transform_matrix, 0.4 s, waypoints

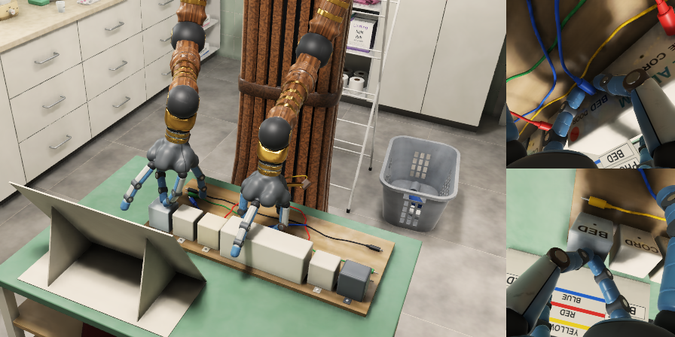R 636 -163 956, 16 -13 -98, 63 77 0, 0, tips 0 -7 179, 115 0 176, 0 7 179, -116 0 177. L 635 98 907, 20 -4 -98, 18 98 0, 16, tips 0 19 178, 139 0 161, 9 -17 177, -140 0 161. Camera 1743 361 1854, -81 -21 -55, -28 96 5
right matrix: -0.757 0.634 0.159 0.636 0.620 0.773 -0.133 -0.163 -0.207 -0.002 -0.978 0.956; gripper: 0.000; thumb: 0.000 -0.007 0.179; index: 0.115 0.000 0.176; middle: 0.000 0.007 0.179; ring: -0.116 0.000 0.177
left matrix: -0.964 0.179 0.198 0.635 0.175 0.984 -0.037 0.098 -0.201 -0.001 -0.980 0.907; gripper: 0.016; thumb: 0.000 0.019 0.178; index: 0.139 0.000 0.161; middle: 0.009 -0.017 0.177; ring: -0.140 0.000 0.161

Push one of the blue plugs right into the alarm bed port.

right matrix: -0.756 0.634 0.161 0.636 0.621 0.773 -0.128 -0.162 -0.206 0.003 -0.979 0.943; thumb: 0.000 -0.001 0.175; index: 0.115 0.000 0.177; middle: 0.000 -0.002 0.173
left matrix: -0.964 0.178 0.197 0.632 0.174 0.984 -0.037 0.099 -0.201 -0.001 -0.980 0.907; gripper: 0.020; thumb: 0.000 0.020 0.179; index: 0.145 0.000 0.158; middle: 0.001 -0.020 0.179; ring: -0.144 0.000 0.159
